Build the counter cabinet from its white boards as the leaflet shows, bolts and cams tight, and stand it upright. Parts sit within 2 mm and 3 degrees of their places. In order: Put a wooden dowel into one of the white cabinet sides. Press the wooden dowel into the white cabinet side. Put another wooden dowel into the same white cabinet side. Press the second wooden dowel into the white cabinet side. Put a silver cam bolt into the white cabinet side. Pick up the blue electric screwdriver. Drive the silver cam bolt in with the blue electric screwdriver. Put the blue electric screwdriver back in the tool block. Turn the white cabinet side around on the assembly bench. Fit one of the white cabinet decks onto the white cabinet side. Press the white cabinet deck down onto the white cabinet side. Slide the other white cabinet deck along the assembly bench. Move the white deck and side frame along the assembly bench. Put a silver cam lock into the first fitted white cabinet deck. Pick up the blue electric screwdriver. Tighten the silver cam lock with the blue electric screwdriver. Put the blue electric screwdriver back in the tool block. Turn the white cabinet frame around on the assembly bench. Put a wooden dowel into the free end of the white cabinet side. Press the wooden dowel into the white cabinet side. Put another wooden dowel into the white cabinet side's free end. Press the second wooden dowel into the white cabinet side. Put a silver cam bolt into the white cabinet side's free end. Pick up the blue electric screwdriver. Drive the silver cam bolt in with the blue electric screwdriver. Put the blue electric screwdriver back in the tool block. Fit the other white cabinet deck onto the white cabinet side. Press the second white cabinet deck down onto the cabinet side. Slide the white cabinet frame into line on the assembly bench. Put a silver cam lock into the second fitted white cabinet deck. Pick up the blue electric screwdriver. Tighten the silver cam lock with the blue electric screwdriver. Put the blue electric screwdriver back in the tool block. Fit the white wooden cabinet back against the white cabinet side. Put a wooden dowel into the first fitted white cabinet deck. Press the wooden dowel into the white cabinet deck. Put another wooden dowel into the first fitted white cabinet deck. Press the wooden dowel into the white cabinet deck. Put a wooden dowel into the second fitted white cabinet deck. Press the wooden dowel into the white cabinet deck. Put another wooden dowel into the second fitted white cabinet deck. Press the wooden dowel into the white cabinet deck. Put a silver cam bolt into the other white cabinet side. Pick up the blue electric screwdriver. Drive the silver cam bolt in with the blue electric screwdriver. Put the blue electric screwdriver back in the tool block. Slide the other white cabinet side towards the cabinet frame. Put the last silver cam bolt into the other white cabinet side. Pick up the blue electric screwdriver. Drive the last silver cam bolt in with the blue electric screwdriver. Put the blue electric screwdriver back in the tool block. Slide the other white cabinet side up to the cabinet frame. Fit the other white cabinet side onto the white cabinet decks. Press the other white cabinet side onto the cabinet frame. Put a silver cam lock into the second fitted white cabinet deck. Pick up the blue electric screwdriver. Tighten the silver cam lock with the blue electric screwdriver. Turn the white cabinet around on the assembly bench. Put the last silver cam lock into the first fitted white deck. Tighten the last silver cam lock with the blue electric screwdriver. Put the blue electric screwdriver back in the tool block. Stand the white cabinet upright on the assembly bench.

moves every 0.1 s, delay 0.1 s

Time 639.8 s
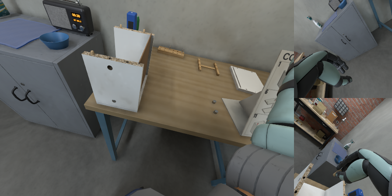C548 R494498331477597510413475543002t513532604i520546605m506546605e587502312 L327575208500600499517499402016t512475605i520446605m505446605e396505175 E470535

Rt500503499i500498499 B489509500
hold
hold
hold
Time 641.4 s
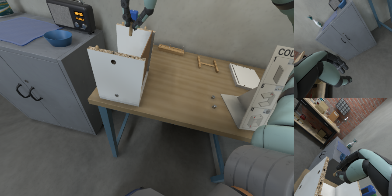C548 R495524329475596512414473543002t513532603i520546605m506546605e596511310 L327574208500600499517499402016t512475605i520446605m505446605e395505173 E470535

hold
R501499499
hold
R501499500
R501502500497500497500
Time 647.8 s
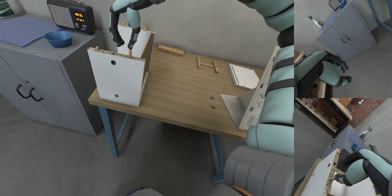C548 R491532330500600500411500545015t512526604i520554605m506554605e583507317 L326574208500600499517499402016t512475605i520446605m505446605e395506174 E470535

R501511501
R501512501t502498501
R501513502
R501512502t503497501
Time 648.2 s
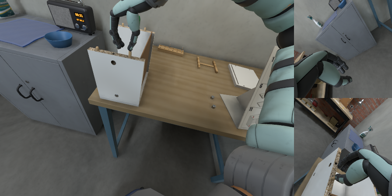C548 R491533331500600500411500545015t511527604i520554605m506554605e583508317 L326575208500600499517499402016t512475605i520446605m505446605e395506174 E470535

Rt503496502
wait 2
R501512502t504495502
R501513503
R501514503
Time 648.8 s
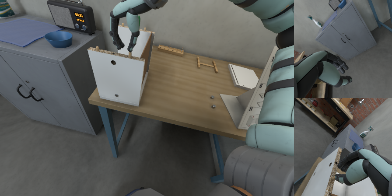C548 R491534331500600500411500545015t512526604i520554605m506554605e583508318 L326575208500600499517499402016t512475605i520446605m505446605e395506174 E470535

R500515503
R500516503t503495502
R500517504
R501517504
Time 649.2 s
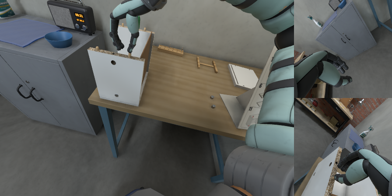C548 R490535332500600500411500545016t512525604i520554605m506554605e583508318 L326575209500600499517499402016t512475605i520446605m505446605e395506175 E470535

R501518503500501501500t504495501
hold
hold
hold
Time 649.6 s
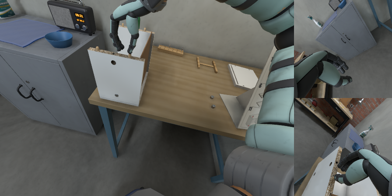C548 R490535332500600500411500546016t513525604i520554605m506554605e583508318 L326575209500600499517499402016t512475605i520446605m505446605e395506175 E470535

hold
R501509502t503495502
R501500502
R501488500
R503476498501502501500
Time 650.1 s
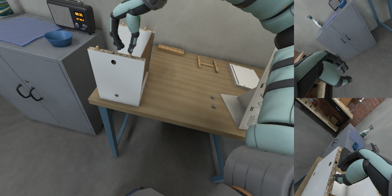C548 R491533331501600499411501546020t515521606i520554605m506554605e583507316 L327574208500600498517498402016t512475605i520446605m505446605e396505173 E470535

R509472501501511501500t498502499
R514477508501521500500t497504499
R518482517500526500500e501488491
R521484523500527500500
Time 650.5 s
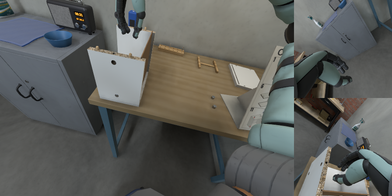C548 R495523335500600500426500568018t513524605i520554605m506554605e583502313 L327574208500600499517499402016t512475605i520446605m505446605e395505173 E470535

R525485527500528500500
R527485528500528499500
R528485529501528499500
R528485530501528499500
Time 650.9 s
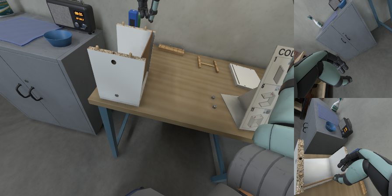C548 R506517347500600499460501592017t513524605i520554605m506554605e584499310 L327574208500600499517499402016t512475605i520446605m505446605e396505173 E470535

R528486530501528499500
R529487531501528499500
R529487531500527499500
R528488531500527499500
